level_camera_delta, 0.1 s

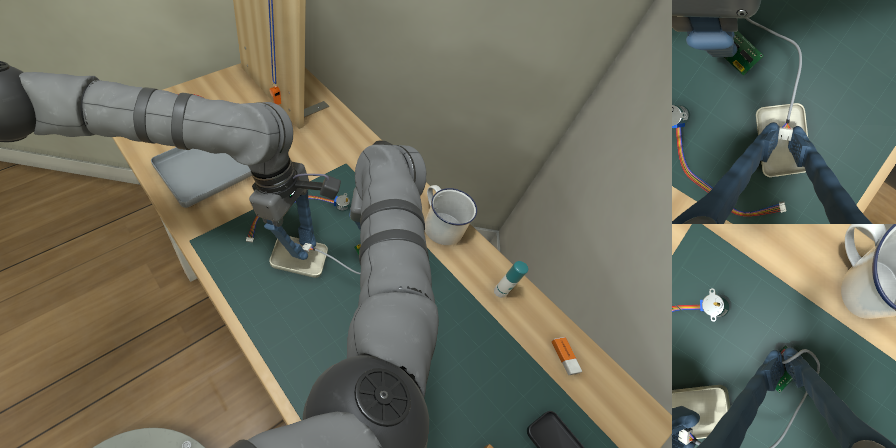R 126 676 452, 9 97 24, 98 -5 -18, 2. L -13 668 421, 27 95 -14, -48 0 -88, 13. Camera 1496, 6 81 58, 100 -7 0

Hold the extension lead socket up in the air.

R480499517500480494498 L503502501500499501495
